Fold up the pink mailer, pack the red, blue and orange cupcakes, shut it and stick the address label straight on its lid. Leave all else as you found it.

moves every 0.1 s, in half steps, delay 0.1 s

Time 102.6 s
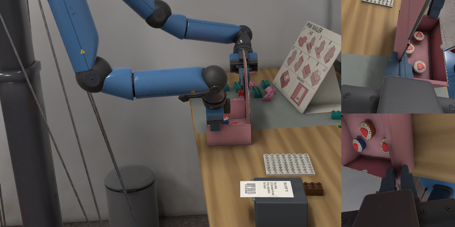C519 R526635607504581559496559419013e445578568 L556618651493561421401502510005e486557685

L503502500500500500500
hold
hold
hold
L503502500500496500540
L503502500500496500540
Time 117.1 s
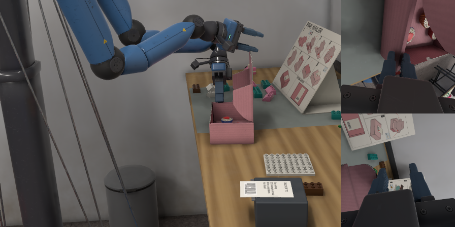C519 R567580650591531527534406496040e452574586 L535635664494581442490441420014e462572683

R481516504
R472522506
R465528506
R462532505
R465534506
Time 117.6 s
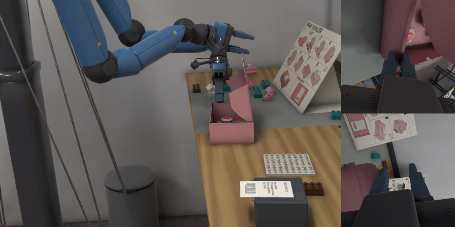C519 R558582651591530527532405496038e446576583 L535634664495581442490442419013e462572683

R476540505502500506500
R488548504500500507500
R492554503501500509500
R488548504503500510500
R479544505501500512500
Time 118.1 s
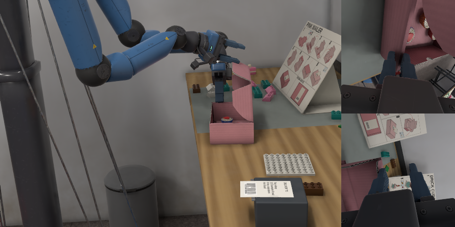C519 R553590652590535527537407495039e443577581 L535635664495581442490441419014e462572683

R475544506502500513500
R484530505
hold
R504508502500498503500
hold
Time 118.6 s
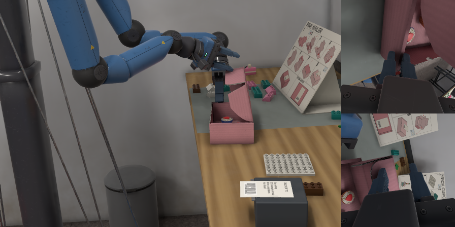C519 R548596652588540527543410494040e441578580 L535635664495581442490442419013e462572683

hold
R488524504500500507500
R472544506502500513500
R467554506502500516500
R470558507501500519500
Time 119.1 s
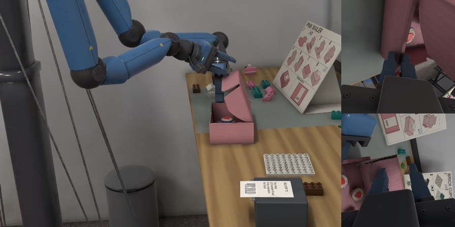C519 R544601653585545528548413494040e440578579 L535635664495581442490441419013e462572683

R472562506502500520500
R475564506504500519500
R479564505503500518500
R486558505502500516500
R492552503499498513500
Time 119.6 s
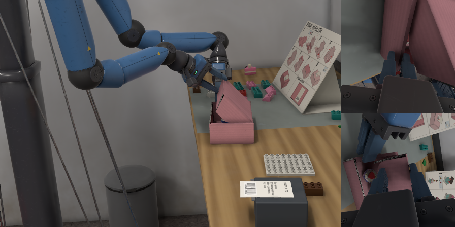C519 R536616654577557529562422492041e438578578 L535635664495581442490441419013e462572683

R496544501501498512500
R496540501501500512500
R494536502500500510503
R485532503500500510500
R475530503501500512507 L490522497
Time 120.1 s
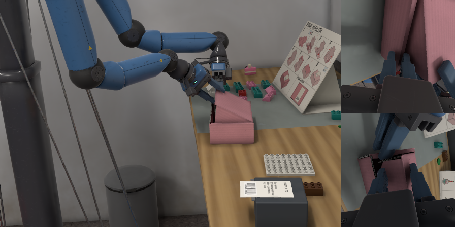C519 R534625654571563530568427492041e439578578 L535635664494581442491442419013e462572683

R472532503502500513500
R478528504501500512500 L490518497
R485526503501500514500 L496498501
R488528504501500514500 L500476507504500502487
R493528500501500512500 L514452532
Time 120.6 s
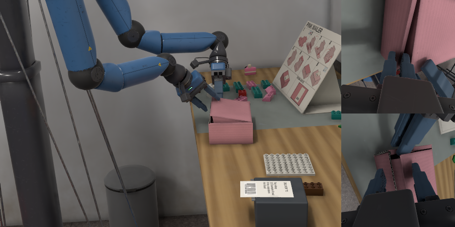C519 R528633655564571530576436491048e438578578 L535633665493582443491442419012e461572682

R496528501501500512500 L520442555
R498520501501500509503 L520452558
R498516501502500506500 L515464548
R500512500 L507480527
R499514498 L503496508
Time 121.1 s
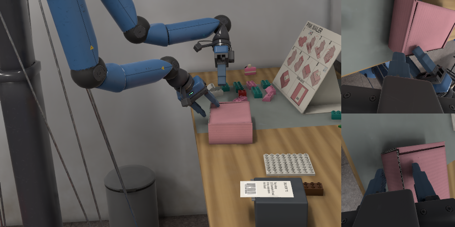C519 R527637655559574531580440490049e439578579 L539621677494582443491443419000e466569687

hold
R500512500
hold
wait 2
R500512500498498504497
hold
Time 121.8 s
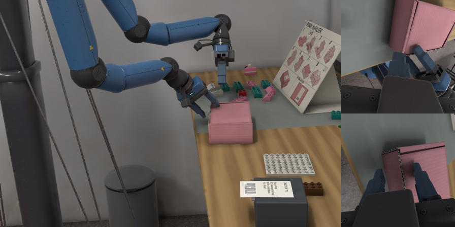C519 R527637655560574531579440490052e439578579 L539621677494582443491443418000e467569687

hold
R500512500501500504500
hold
hold
L504502502
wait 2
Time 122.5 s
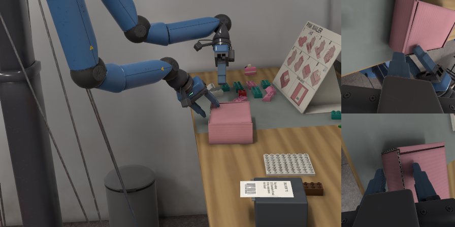C519 R527637655560574531579439490050e439578579 L539621677494582443491443418000e467569687

hold
R491488501
R484466495499500506484
R488448467498502501500
R490450428496504498500
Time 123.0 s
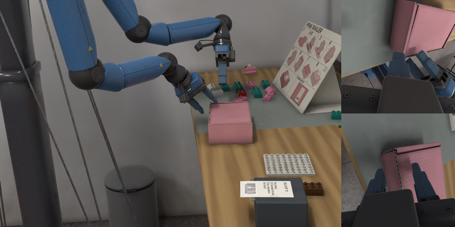C519 R525632654559575531580441491049e438578578 L540622678493582443491443419000e467569688

R496462396494504495500
R504476376493506493500
R508484371493508493500
R509484370493508493500
R509484370493508493500
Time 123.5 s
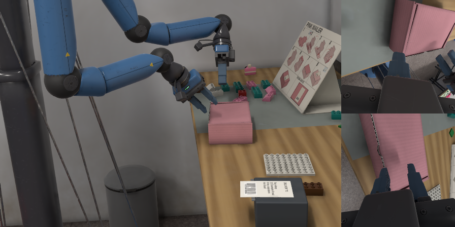C519 R525624623563574523577437490034e425579564 L540621677493582443491443418000e467569688

R508484371493508493500
R508484368493508493500
R507484366491508494500
R508482368491508494500
R508482368491508491500
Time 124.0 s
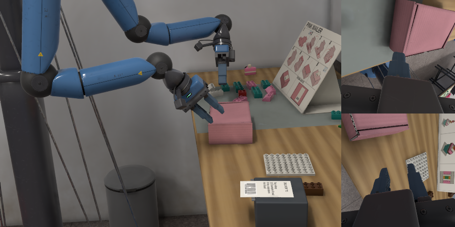C519 R528619584569572514573432490034e408577564 L540621678494582443491443419000e467569688

R508484368491508491500
R509484370491508494500
R508484368491508494500
R507484366491508494500
R508484365491510494500
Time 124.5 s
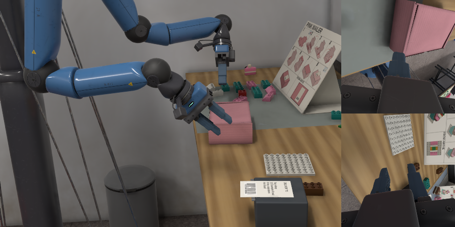C519 R529615552573568506568428490034e409577572 L540621678493582443491443419000e467569688

R507486366491510494500
R498490368491508494500
R489498369491508494500
R480508381491508494500
R474512396491508494500
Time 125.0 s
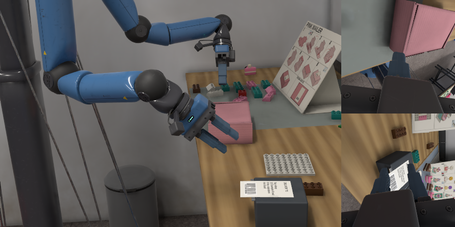C519 R529613517577564496563423491034e422579572 L540621678493582443491443419000e467569688

R477512420492508496500
R484508447
R493504473
hold
hold
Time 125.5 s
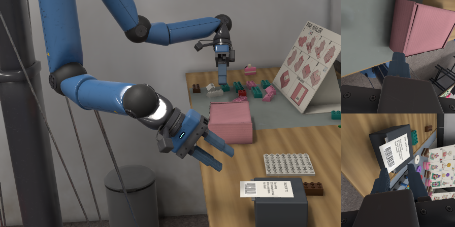C519 R525615502578562490561421492034e427579569 L540621678493582443491443418000e467569688

hold
hold
hold
R497500500
hold
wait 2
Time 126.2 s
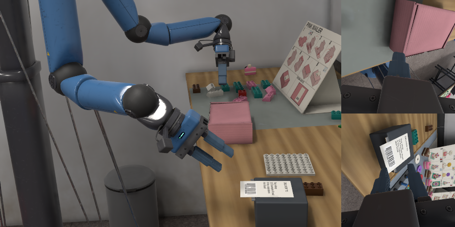C519 R524616502578562490561421492034e427579569 L540621678493582443491443418000e467569688

R503518498498500494500
R506538495498500487500
R513552493497500482500
R519556491497500482500
R524546492499500488500
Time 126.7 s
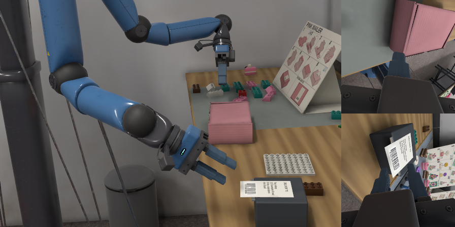C519 R527625501584553489553415493034e428579569 L540621678493582443491443418000e467569688

R530530493499500496466
R529520496
R522512496
R512500499
R506490498
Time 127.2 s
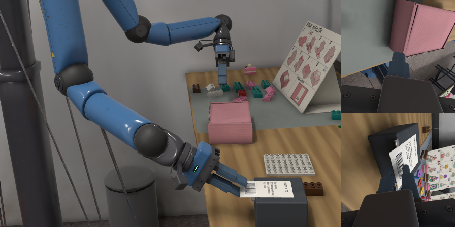C519 R533632499585551489550414493003e432579563 L540621677493582443491443418000e467569687

R509482499
R506492498
hold
hold
hold
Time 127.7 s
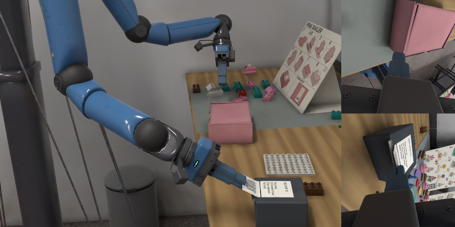C519 R534628499586550489550413494000e432579564 L540621678493582443491443419000e467569688

hold
R500478500 L510498480
R498452501 L521494458503500500500
R496430515 L530490436507500500500
R495418534 L535488423509500499500
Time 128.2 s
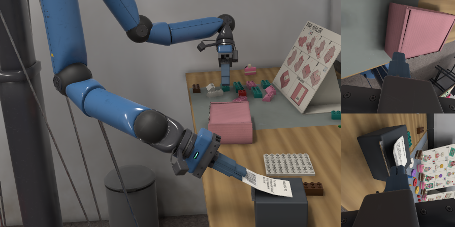C519 R534622500586550489550414494000e431579565 L543621672493583445491444418000e468568686

R499426570 L537486419506498498500
R507444601 L534488424506498498500
R510458616 L527490441
R508466620 L518494460503500500500
R508476623 L509496481502500499500
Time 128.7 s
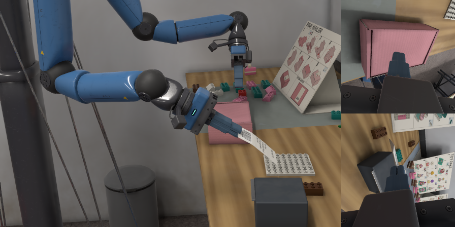C519 R535605524585551489550414493000e420579574 L551618652494586450491449414000e475566678

R504486625 L504498495
R502496625
R502506625
R502510625 L500498500
R500512626502496499500
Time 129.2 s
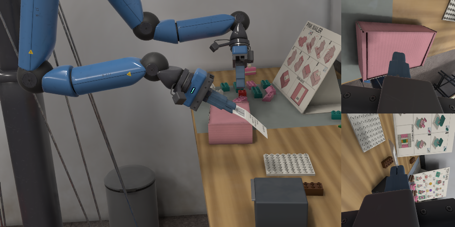C519 R536603558586550488550413494000e406576570 L552618651495586450491450414000e475565677

R502514625
R502514625
R500514626
R500514626
R502514625
